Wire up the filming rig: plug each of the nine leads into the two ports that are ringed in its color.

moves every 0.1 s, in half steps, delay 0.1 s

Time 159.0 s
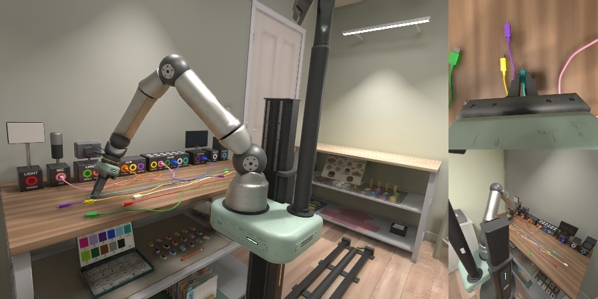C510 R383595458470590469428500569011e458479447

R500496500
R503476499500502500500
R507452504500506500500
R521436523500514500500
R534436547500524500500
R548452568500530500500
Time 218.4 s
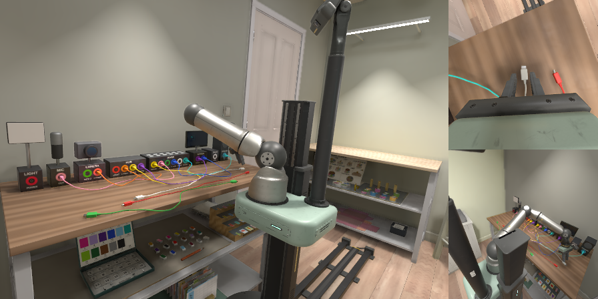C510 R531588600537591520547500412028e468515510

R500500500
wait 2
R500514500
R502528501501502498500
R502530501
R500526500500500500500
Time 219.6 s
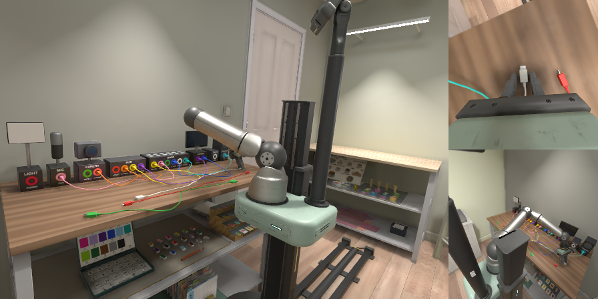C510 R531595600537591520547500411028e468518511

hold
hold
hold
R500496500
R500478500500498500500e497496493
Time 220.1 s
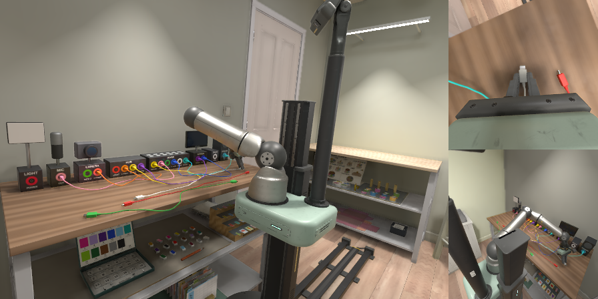C510 R531595600537591520546500411016e468518511

R501460498500494500500
R497458501500484500500
R495464504500472500500
R490468508500466500500
R487470513500464500500
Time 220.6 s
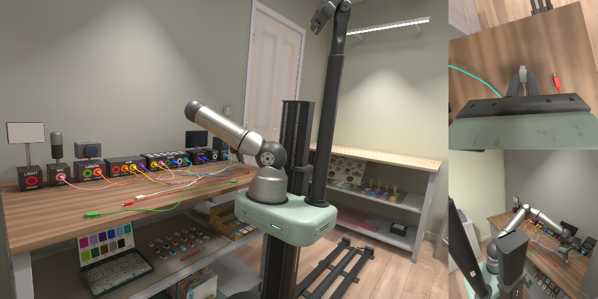C510 R530586600534591526560500420016e469512508

R479474517500462500500
R475478519500462500500
R474484521500462500500e519466496
R473488523500462500500
R473490523500464500500
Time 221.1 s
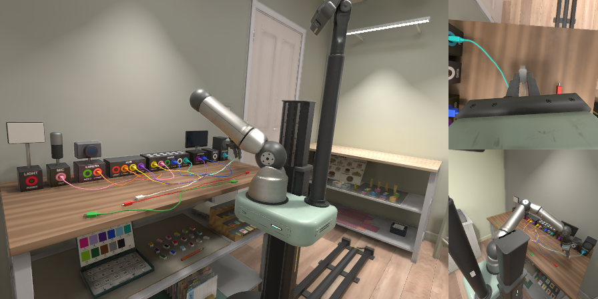C510 R524580605523591536584500446016e474500506

R473492523500464500500
R470496523500462500500
R470496523500462500500
R470498523500462500500
R470500523502464501500
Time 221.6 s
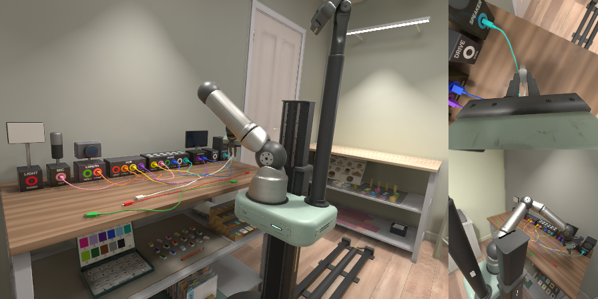C510 R516578612509591541598500479016e482491508

R470500523501464503500e527486521
R472500524500462500500e526490522
R472502524500462500500e529492524
R472502524500462500500
R473506523500462500500
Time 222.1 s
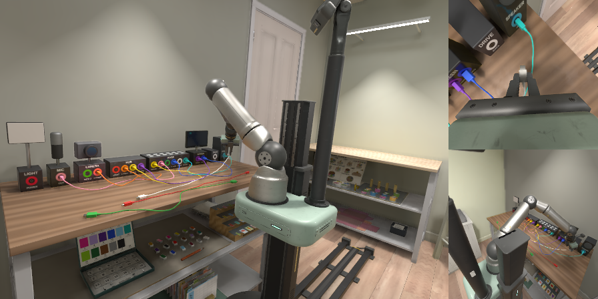C510 R508579618494591542599500515016e490487514

R473506523500464500500
R472506524500464500500
R472510524499462502500
R475512524499462502500
R475512524502464501500
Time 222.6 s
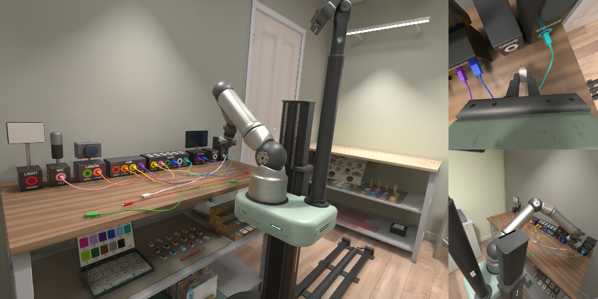C510 R501581625480591537587500549016e497488522

R474514521502464501500
R478516522500468500500
R478520522500478500500
R477520521500488500500
R487512513
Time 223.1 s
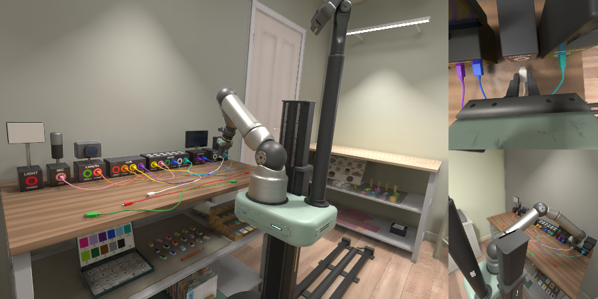C510 R494585631470591530571500570016e501494531

hold
R500500500
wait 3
R499500502
R495500504
R493500507
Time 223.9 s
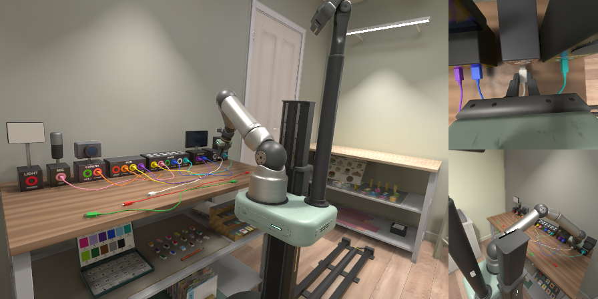C510 R493586632470591530570500571016e501496533

R490500508
R488500511
R483502515
R482502517
R481502518
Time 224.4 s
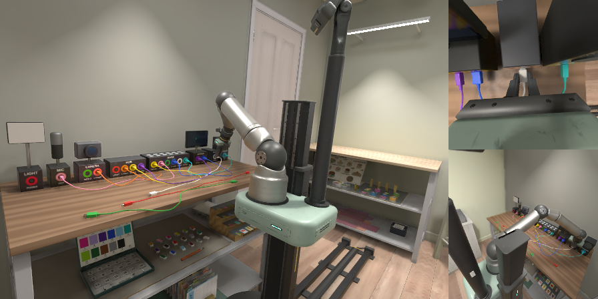C510 R491586634471591529570500571016e500499534

R483502515
hold
R490502508e494502498
R497502501
R498502499
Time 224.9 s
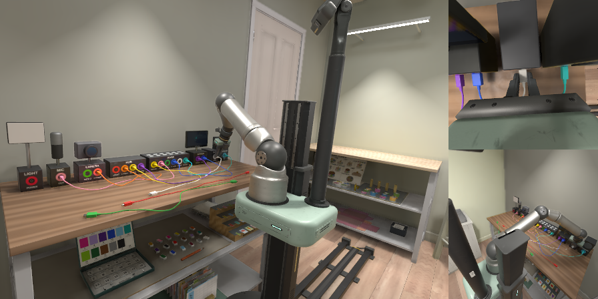C510 R490586635471591528570500571016e500500534

hold
hold
R498502499500500500510
hold
hold
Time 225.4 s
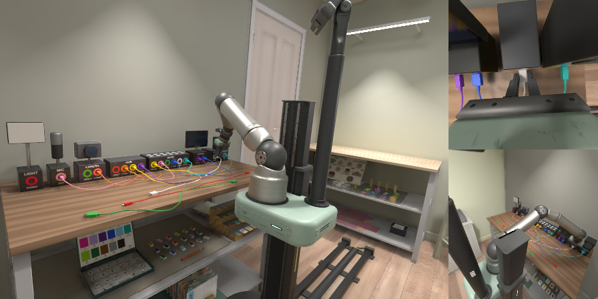C510 R490587635470591530571500571026e500499534

hold
R504488493500498500500
R511466483500496500500
R509454461500490500500
R498454431500480500500
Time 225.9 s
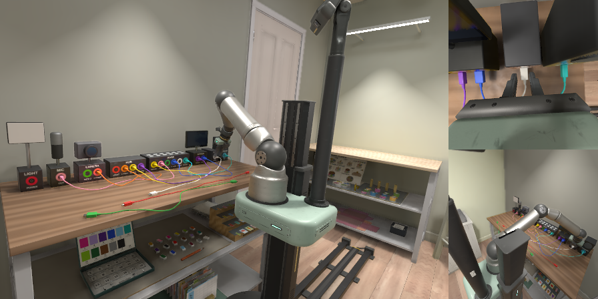C510 R491583633470591530569500572026e501496532

R485464411500472500503
R473478403498470499500
R464490399498468499500
R458496397500468500500e502456443
R459498399500468500500
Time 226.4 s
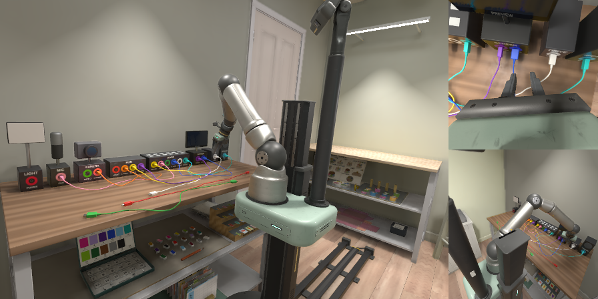C510 R486575610464591522550499587029e503480517

R459500399498468499500
R461500400497468501500
R459500399497468501500
R459500399498468499500
R459500399500468500500
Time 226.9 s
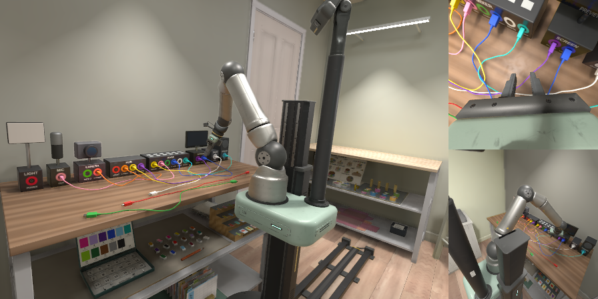C510 R475575582459591509522500598029e506469503

R458500400500468500500
R461500400498468499500
R461500400498470499500
R461500400500470500500
R459500399500468500500
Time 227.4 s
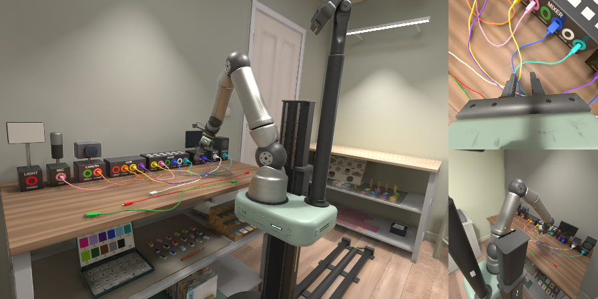C510 R464575554458591497492500600029e511463491

R459498399499468502500
R458498400497468501500
R460500401498468499500
R458500400500468500500
R459500399500470500500
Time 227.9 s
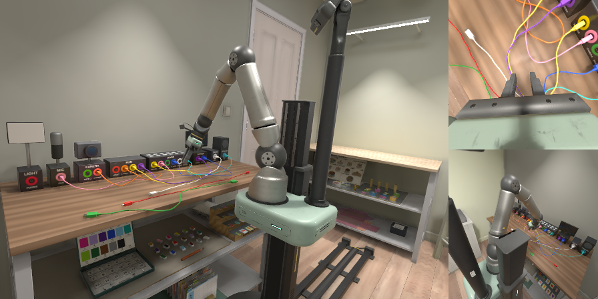C510 R453575526461591484462500593029e514459482

R459500399500470500500
R461502400500468500500
R461506400500468500500
R460516401498468499500
R463530408497470501500e460514481
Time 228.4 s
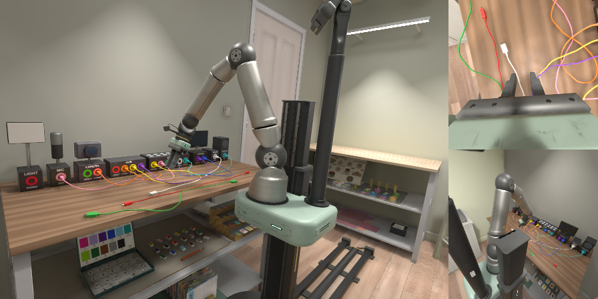C510 R442575498468591474437500577029e513459476

R467544416499470502500
R474548430500476500500
R482546455500486500500
R491532474
R497514491
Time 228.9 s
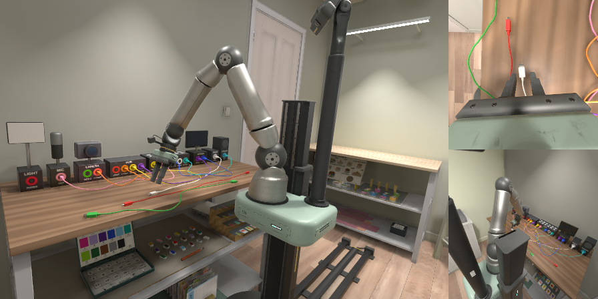C510 R434587478475591466420500560029e501464472

hold
hold
hold
hold
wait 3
R500514500
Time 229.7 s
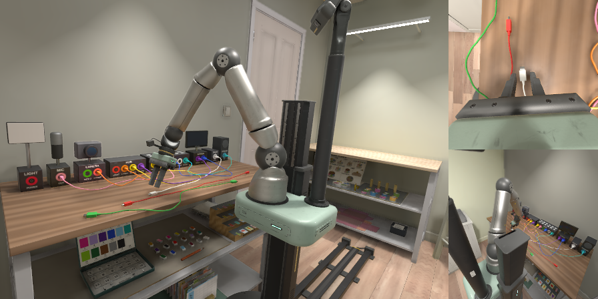C510 R433588477475591466420500560029e500465472

R501528498
R501532498
R501526498
R500516500
R500508500
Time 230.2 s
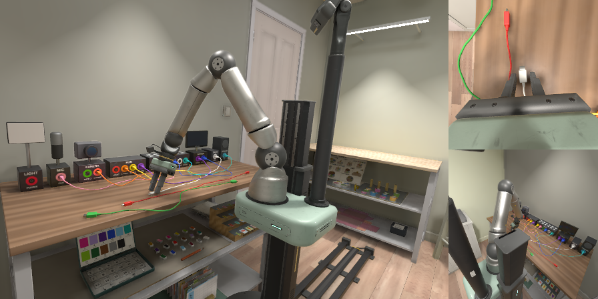C510 R433595476475591466420500560029e495467474

hold
hold
R500500500500500500471
hold
hold
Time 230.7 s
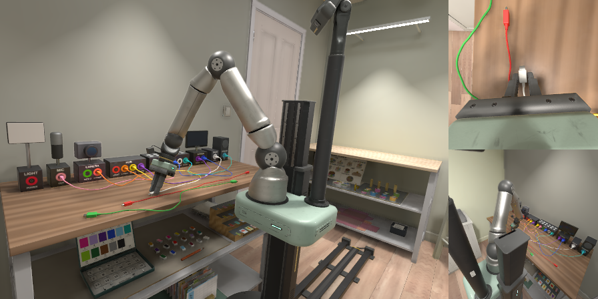C510 R433595476475591466420500560016e495468474

hold
R500496500
R500476500
R503454502500504500500
R508444517500516500500
R511444534500528500500
